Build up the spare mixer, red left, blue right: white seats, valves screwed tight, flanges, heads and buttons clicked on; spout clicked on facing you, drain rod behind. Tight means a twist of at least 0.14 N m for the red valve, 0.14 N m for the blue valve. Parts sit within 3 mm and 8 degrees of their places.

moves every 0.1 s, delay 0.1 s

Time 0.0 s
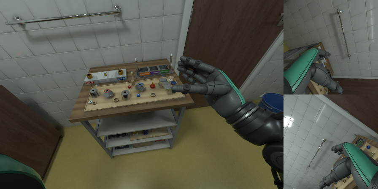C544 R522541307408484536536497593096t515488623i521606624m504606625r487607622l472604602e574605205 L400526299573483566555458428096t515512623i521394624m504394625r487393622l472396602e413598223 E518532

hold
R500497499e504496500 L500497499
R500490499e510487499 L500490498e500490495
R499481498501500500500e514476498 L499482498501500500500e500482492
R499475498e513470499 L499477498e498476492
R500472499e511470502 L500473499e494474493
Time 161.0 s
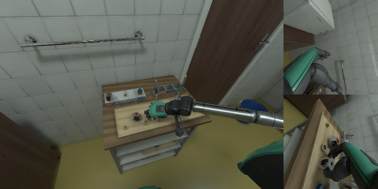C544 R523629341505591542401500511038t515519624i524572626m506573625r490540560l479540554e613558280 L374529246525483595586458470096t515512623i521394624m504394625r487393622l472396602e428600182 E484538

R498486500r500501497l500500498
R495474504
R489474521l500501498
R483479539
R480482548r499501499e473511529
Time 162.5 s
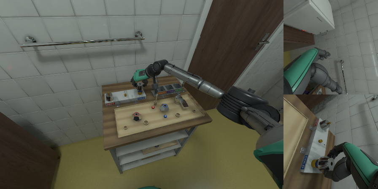C544 R502614389505591541401500511038t515519624i524572626m507573625r490543556l478541551e579564306 L374530246525483595586458470096t515512623i521394624m504394625r487393622l472396602e428600182 E484538

hold
hold
hold
R501501500
R501502500
R500503500
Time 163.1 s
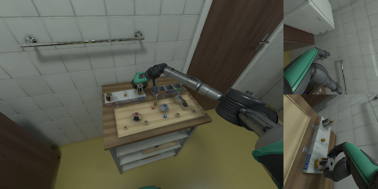C544 R502617389505591542401500511038t515519624i524572626m507573625r490543556l478541551e578566306 L374529246525483595586458470096t515512623i521394624m504394625r487393622l472396602e428600182 E484538

R500504500
R500505500
R500505500
R500505499
R500505499
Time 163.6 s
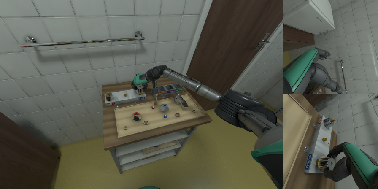C544 R502620389505591542401500511038t515519624i524572626m507573625r490543556l478541551e577567305 L374529246525483595586458470096t515512623i521394624m504394625r487393622l472396602e428600182 E484538

R500504500
R500504500
R500504500
R500504500
R500504500
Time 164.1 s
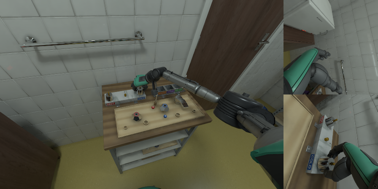C544 R502623389505591542401500511038t515519624i524572626m507573625r490543556l478541551e577568305 L374529246525483595586458470096t515512623i521394624m504394625r487393622l472396602e428600182 E484538

R500504500
R500505500
R500504500
R500502500
hold
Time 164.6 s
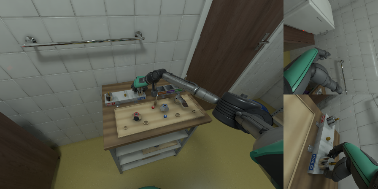C544 R502625389504591542401500511038t515519624i524572626m507573625r490543556l478541551e576568305 L374529246525483595586458470096t515512623i521394624m504394625r487393622l472396602e428600182 E484538

hold
R500502499t500507499i500496499m500496499
Rt501500500i500500501m500499500
Rt500499500i500501500m500501500
Rt500499500i500502500m500502500
Rt500499500i500503500m500503500
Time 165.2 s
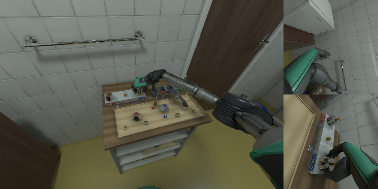C544 R502625389505591542401500511041t515517624i524573626m507574625r490543556l478541551e576569305 L374529246525483595586458470096t515512623i521394624m504394625r487393622l472396602e428600182 E484538

Rt500498500i500503500m500503500
Rt500492500i500509500m500508500r500498504l500500502
R500499500t500493500m500508500l500499503
Rt500496500r500498507l501498506
Rm500502500
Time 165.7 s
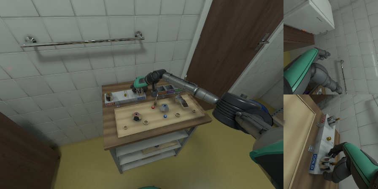C544 R502625389505591542401500511055t515511624i524581626m507582625r490541559l478541553e576569305 L374529246525483595586458470096t515512623i521394624m504394625r487393622l472396602e428600182 E484538

Rr500500504l500500503
Rr500500502l500500502
R500492498r500500502l500500502e505494502
R500478495r500500502
R500464492
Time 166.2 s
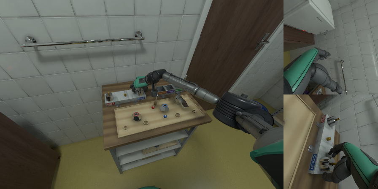C544 R502624388504591542401500511058t515510624i524583626m507584625r490540565l478539559e577567305 L374529246525483595586458470096t515512623i521394624m504394625r487393622l472396602e428600182 E484538

R500453489
R507456486499502502500
R518470481496504505500
R529487477494505509500
R539502475492506513500
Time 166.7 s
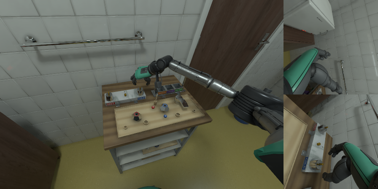C544 R507603380501592539401495515058t515510624i524583626m507584625r490541566l478539559e592561301 L374529246525483595586458470096t515512623i521394624m504394625r487393622l472396602e428600182 E484538

R544512474491508514500
R546515474491508514500
R546515474491508514500
R545515474491508515500
R544516474492508514500
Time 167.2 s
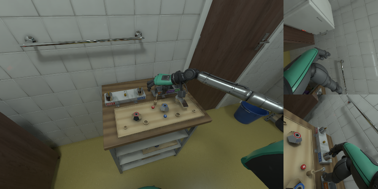C544 R529609365481595526409474531058t515510624i524583626m507584625r490541566l478539559e614556281 L374529246525483595586458470096t515512623i521394624m504394625r487393622l472396602e428600182 E484538

R542515475492508513500
R532516481493506511500
R516518491496504507500
R505515498498502503500e500502499
R501507500
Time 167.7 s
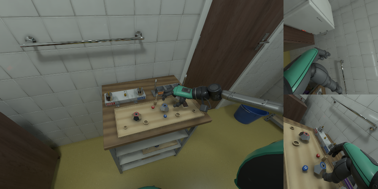C544 R545618355466592519419461544058t515510624i524583626m507584625r490541566l478539559e620550272 L374529246525483595586458470096t515512623i521394624m504394625r487393622l472396602e428600182 E484538

hold
hold
hold
hold
R496506502500499500500
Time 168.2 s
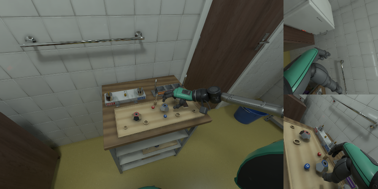C544 R545618355466592519419461544058t515510624i524583626m507584625r490541566l478539559e620550272 L374529246525483595586458470096t515512623i521394624m504394625r487393622l472396602e428600182 E484538

R494512504500498500500
R493516505
R493517504500499500500
R493516503
R495512502
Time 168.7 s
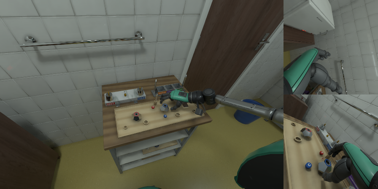C544 R542626357465592518418461542058t515510624i524583626m507584625r490541566l478539559e616558275 L374529246525483595586458470096t515512623i521394624m504394625r487393622l472396602e428600182 E484538

R497508502
R498505501
hold
R500501500
hold
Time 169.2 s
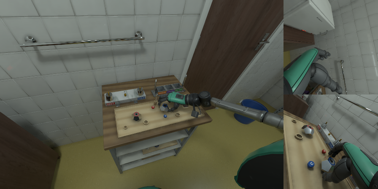C544 R540629358466592518418461542058t515510624i524583626m507584625r490541566l478539559e615561275 L374529246525483595586458470096t515512623i521394624m504394625r487393622l472396602e428600182 E484538

hold
Rt500503500i500498499m500497500
Rt500505500i500496499m500495500
Rt500505500i500495500m500495500
Rt500505500i500495500m500495500
Rt500504500i500495500m500495500
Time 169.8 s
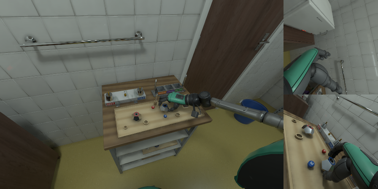C544 R540629358466592518418461542048t515515624i524578625m507578625r490541566l478539559e615561275 L374529246525483595586458470096t515512623i521394624m504394625r487393622l472396602e428600182 E484538

Rt500504500i500495500m500495500
Rt500499500i500495500m500495500
Rt500504500i500499500m500498500
Rt501513498i499496499m500496498r500500498l501500498
Rt502522496i499493498m499493497r500500497
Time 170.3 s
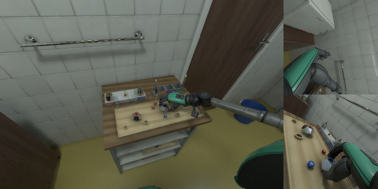C544 R540629358466592518418461542043t515516625i524574625m507574626r490541565l479539559e615561275 L374529246525483595586458470096t515512623i521394624m504394625r487393622l472396602e428600182 E484538

Rt502523495i499491498m499491497r500500497l501500497
Rt501522495i499489498m499489497r500500497
Rr500500497l500500498
Rr500500497l500500498
Rr500500497l500500498
R501497500
R505485497m500489497r500501497l500501498
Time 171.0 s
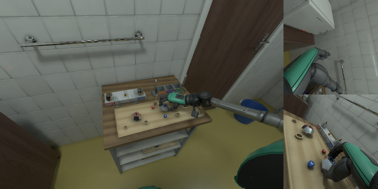C544 R540629358466592518418461542041t515518624i524574625m506574625r490540560l479540554e615561275 L374529246525483595586458470096t515512623i521394624m504394625r487393622l472396602e428600182 E484538

R510472494
R514461491
R516454491i499489498r499501499l500501498
R511451495
R501455502499500500500
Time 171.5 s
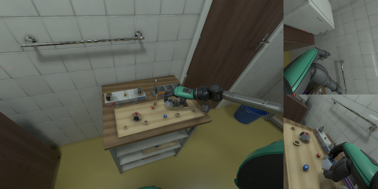C544 R547611355466592518418461543041t515518624i524574625m506574625r490542557l478541551e622543270 L374529246525483595586458470096t515512623i521394624m504394625r487393622l472396602e428600182 E484538

R483471515499502500500r500501499
R467487526500504500500
R459497532500505501500e479538528
R457500533500505501500
R457501532500504500500
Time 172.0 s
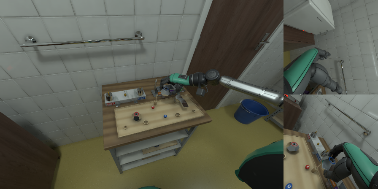C544 R533600366466592519421461547041t515518624i524574625m506574625r490543556l478541551e614555280 L374529246525483595586458470096t515512623i521394624m504394625r487393622l472396602e428600182 E484538

R457502531501504500500
R457502531501504500500
R458503531501505500500
R460504530500505500500
R464507526500504500500
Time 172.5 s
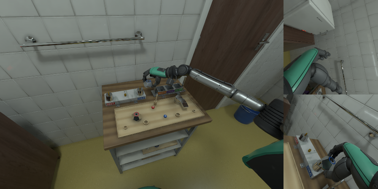C544 R511602383468592522425461554041t515518624i524574625m506574625r490543556l478541551e594565297 L374529246525483595586458470096t515512623i521394624m504394625r487393622l472396602e428600182 E484538

R478514516
R492520506
R500515500
R501505499
hold
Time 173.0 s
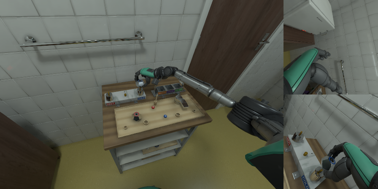C544 R503609389469592523426461555041t515518624i524574625m506574625r490543556l478541551e587569300 L374529246525483595586458470096t515512623i521394624m504394625r487393622l472396602e428600182 E484538

hold
hold
R500501500
R500502499
R499502499
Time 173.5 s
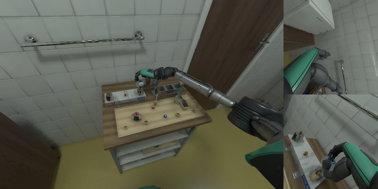C544 R503609389469592523426461555041t515518624i524574625m506574625r490543556l478541551e587569300 L374529246525483595586458470096t515512623i521394624m504394625r487393622l472396602e428600182 E484538

R499502500
R500503500
R501504500
R501504500e501498501
R500504500
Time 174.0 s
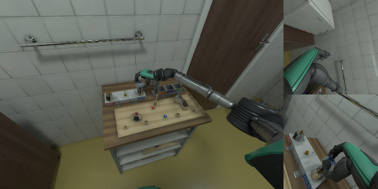C544 R503611389469592523426461555041t515518624i524574625m506574625r490543556l478541551e587569299 L374529246525483595586458470096t515512623i521394624m504394625r487393622l472396602e428600182 E484538

R500503500
R500504500
R500504500
R500504500
R500504500
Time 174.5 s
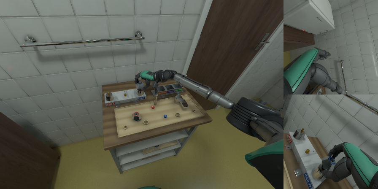C544 R503613389469592523426461555041t515518624i524574625m506574625r490543556l478541551e586570300 L374529246525483595586458470096t515512623i521394624m504394625r487393622l472396602e428599182 E484538

R500504500
hold
hold
hold
R500503500t501527493i499486497m500486496
R500507500t503541485i498478494m499479492r500500501l500500501
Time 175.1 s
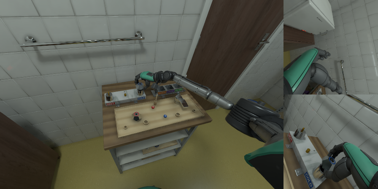C544 R503614389468592523426461555041t515518624i524574625m506574625r490543556l478541551e586570300 L374529246525483595586458470096t515512623i521394624m504394625r487393622l472396602e428600182 E484538

R500511500t504547480i497475493m499476491
R500515500t505548479i497474492m499475490r500501500
R500519500l501500500
R500521500t506547479
R500523500
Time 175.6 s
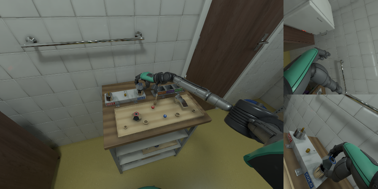C543 R502615390467591525427459555039t515521624i524575625m506575625r490543556l478541551e585572300 L374529246525482595586459470096t515512623i521394624m504394625r487393622l472396602e428600183 E484538

R499523501
R499524501
R499525501
hold
R499526501
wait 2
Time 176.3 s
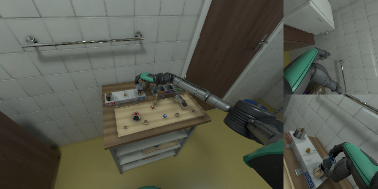C543 R502616391467591525427458555039t515521623i524575625m506575625r490543556l478542551e585572301 L374529246525482595586459470096t515512623i521394624m504394625r487393622l472396602e428600184 E484538

R499526501
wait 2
R499516501t502525493i499486497m499486496
R499507501t500501500i500499500m500499500
R499505501t500499500i500501500m500501500
R500503499t500499500i500502500
R504489495t500499500i500502500m500501500
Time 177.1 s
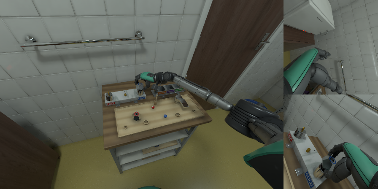C544 R503616389468592523426461555044t515518624i524577625m506577625r490543556l478542551e586571299 L374529245525483595586458470096t515512623i521394624m504394625r487393622l472396602e428599182 E484538

R509476489t500499500i500502500m500502500
R508480475500503499500t500491500i500508500m500508500r500498503l500499501
R502495459499507499500i500506500m500507500r500499504l500498505
R496507450499508500500t500494500i500503500m500503500r500498506
R493512447499508500500t500499500l500499503
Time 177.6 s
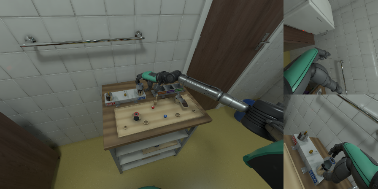C544 R505610376471593525430462560059t515510624i524584625m506584625r490542560l478540554e599568292 L374529246525483595586458470096t515512623i521394624m504394625r487393622l472396602e428599182 E484538

R493513447499509499500r500500503l500500502
R493513448499509499500r500500502
R494513450499509500500r500500502l501500502
R494512453499509500500
R495510462499507499500r500500502l501500502
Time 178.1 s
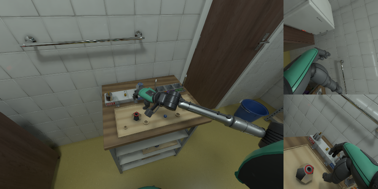C544 R502617347476593528440463571059t514510624i524584625m506583625r490541564l478539558e604578277 L374529246525483595586458470096t515512623i521394624m504394625r487393622l472396602e428599182 E484538

R497507473500505499500r500499501
R498504486r500499501
R499502495
hold
hold
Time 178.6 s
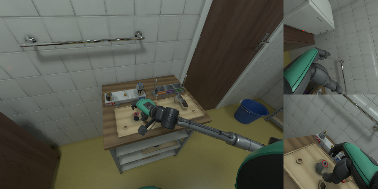C544 R500619337479593529445464575059t515510624i524584625m506583625r490540566l479539559e603581273 L374529246525483595586458470096t515512623i521394624m504394625r487393622l472396602e428599182 E484538

hold
hold
R499506503
R497512505
R495516506
R495516506
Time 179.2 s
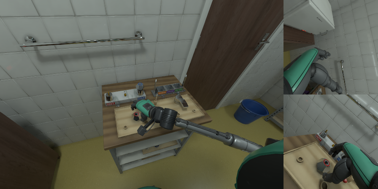C544 R499624339479593529444464575059t515510624i524584625m506583625r490540566l479539559e601584273 L374529246525483595586458470096t515512623i521394624m504394625r487393622l472396602e428599182 E484538

R496514505
R497512504
R498508503
R499505502
hold
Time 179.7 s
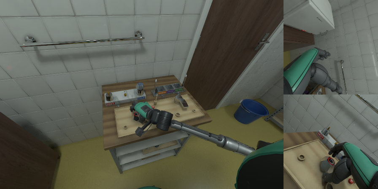C544 R498629341479593529444464575059t515510624i524584625m506583625r490540566l479539559e598586273 L374529246525483595586458470096t515512623i521394624m504394625r487393622l472396602e428599182 E484538

R500501500
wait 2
Rt500504500i500497500m500498500
Rt500506500i500494500m500495500
hold
Rt500505500i500495500m500495500
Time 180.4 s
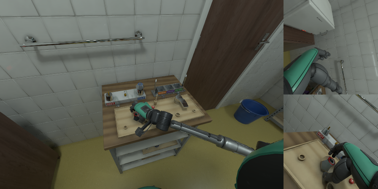C544 R498629341479593529445464575051t515514624i524580625m506580625r490540566l479539559e598587273 L374529246525483595586458470096t515512623i521394624m504394625r487393622l472396602e428599182 E484538

Ri500495500m500496500
Rt500504500m500496500
Rt500499500i499500500m500496500
Rt501500500m500501500
Rt501509500i499496500m500498500r500500499l500500499
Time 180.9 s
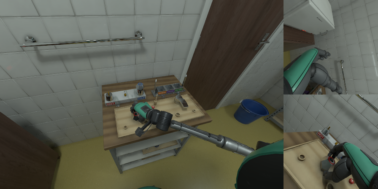C544 R498629341479593529445464575045t515515624i524576625m506575625r490540566l479539559e598587273 L374529246525483595586458470096t515512623i521394624m504394625r487393622l472396602e428600182 E484538

Rt501518497i500492499m500494498r500500497l500500497
Rt501522496i499489498m500490497
Rr500500497l501500497
Rt502521496i499488498m499488497r500500497
Rr500500497l501501498
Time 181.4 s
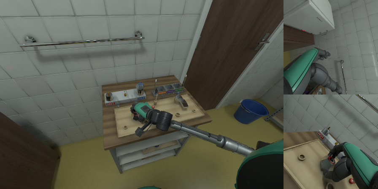C544 R498629341479593529445464575041t515518624i523575625m507575625r490540562l479539556e598587273 L374529246525483595586458470096t515512623i521394624m504394625r487393622l472396602e428599182 E484538

Rr500500497l500500498
R500498500r500500497l500500498
R500487498
R497475499m500490497r500501498l500501498
R483473511e487499518
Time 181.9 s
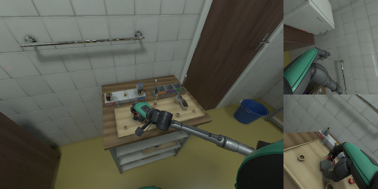C544 R498626341479593529445464575041t515518624i524574625m506574625r491540559l479540553e599585274 L374529246525483595586458470096t515512623i521394624m504394625r487393622l472396602e428599182 E484538

R468477525500500501500e469506527
R460480531r499501499l500501499e459508529
R459481532501500500500e456506528
R459480532e456502527
R459480531501500501500r500501499e455498525
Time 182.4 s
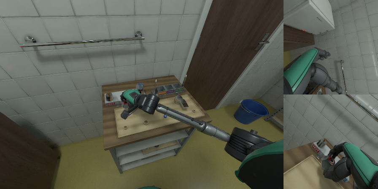C544 R480615355478593529445463575041t515518624i524574625m506574625r490541557l478541551e578588289 L374529246525483595586458470096t515512623i521394624m504394625r487393622l472396602e428600182 E484538

R460480531e455493523
R460481531501501501500e455489522
R461482531502501501500
R464486528
R478501518501500501500
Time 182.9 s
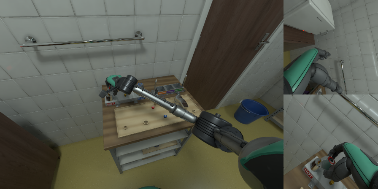C544 R458605372478592531446462575041t515518624i524574625m506574625r490542556l478542551e554582300 L374529246525483595586458470096t515512623i521394624m504394625r487393622l472396602e428600182 E484538

R492516507
R500515501
hold
hold
R500500500
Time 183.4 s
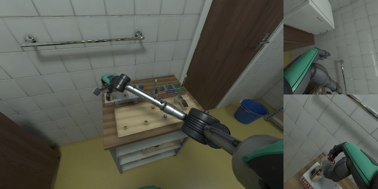C544 R454609375477592531446461575041t515518624i524574625m506574625r490542556l478542551e551583299 L374529246525483595586458470096t515512623i521394624m504394625r487393622l472396602e428600182 E484538

hold
R500501501
R500502501
hold
R500502500
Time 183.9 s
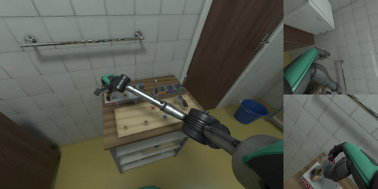C544 R454610376477592531446461575041t515518624i524574625m506574625r490542556l478542551e551583299 L374529246525483595586458470096t515512623i521394624m504394625r487393622l472396602e428600182 E484538

R500503500
R500504500
R500504500
R500505500
R500506500
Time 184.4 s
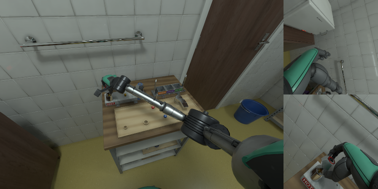C544 R454611376477592531446461574041t515518624i524574625m506574625r490542556l478542551e551583299 L374529246525483595586458470096t515512623i521394624m504394625r487393622l472396602e428600182 E484538

R500504500
R501504500
R500504500
R500504500
R500504500
